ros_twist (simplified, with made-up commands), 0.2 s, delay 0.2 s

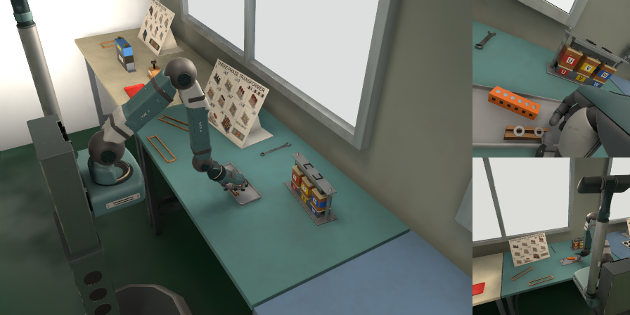R 503 -52 879, 14 22 -96, 87 -49 2, 6, tips 18 31 106, 18 60 107, 6 44 74. Base. Camera -128 -1201 1994, 39 71 -59, 87 -49 -1

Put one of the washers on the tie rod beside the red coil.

twist: {linear: {x: 0.010, y: 0.017, z: -0.020}, angular: {x: 0.01, y: 0.00, z: 0.05}}
gripper: {position: 0.006}
thumb: {thumb_x: 0.000, thumb_y: 0.000, thumb_z: 0.000}
index: {index_x: 0.000, index_y: 0.000, index_z: 0.000}
middle: {middle_x: 0.000, middle_y: 0.000, middle_z: 0.000}
cmd_vel: {linear: {x: 0.000, y: 0.000}, angular: {z: 0.00}}
